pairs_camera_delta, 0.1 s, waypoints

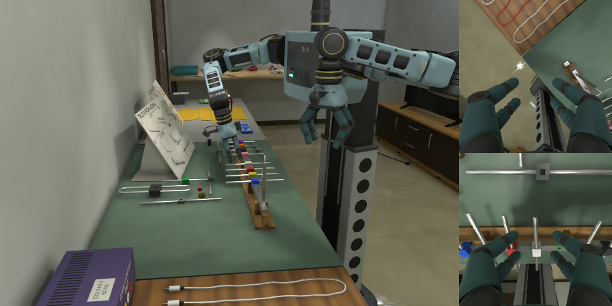R 18 8 1424, 26 90 34, -9 -33 94, 51, tips 19 -33 131, 19 34 131, -19 32 131, -19 -33 131. L 228 -33 897, 3 94 33, -82 -16 54, 50, tips 19 33 131, 19 -33 131, -19 -33 131, -19 33 131. Base. Camera 579, -1 -94 -33

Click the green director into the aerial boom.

R: position x=-88 y=+23 z=-9 rotation rx=-0.8 ry=+0.5 rz=+0.8 grip=-1 thumb thumb_x=+0 thumb_y=+0 thumb_z=+0 index index_x=+0 index_y=+1 index_z=+0 middle middle_x=+0 middle_y=+0 middle_z=+0 ring ring_x=+0 ring_y=+0 ring_z=+0 | L: position x=+0 y=+0 z=+0 rotation rx=-0.1 ry=+0.1 rz=+0.1 grip=+1 thumb thumb_x=+0 thumb_y=+1 thumb_z=+0 index index_x=+0 index_y=-1 index_z=+0 middle middle_x=+0 middle_y=+0 middle_z=+0 ring ring_x=+0 ring_y=+0 ring_z=+0 | base forward=+0 left=+0 turn_left=+0.0
